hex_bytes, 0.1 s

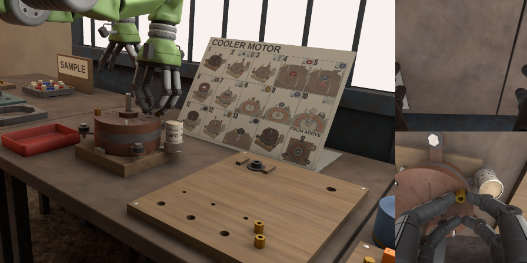R -86 201 797, -8 99 -15, 88 0 -47, 12, tips 18 -14 147, 18 14 147, -18 8 146, -18 -7 146. L -207 182 1109, 0 100 0, -79 0 62, 126, tips 19 86 139, 18 -86 139, -18 -86 139, -18 87 139. Base. Camera 307, 2 30 95, 100 -6 0

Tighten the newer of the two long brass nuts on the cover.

8008097D47EF7FF794D628007CA80080083680280084F8018007BC800800800800800800800000800800800800800800800800800800800800800800800
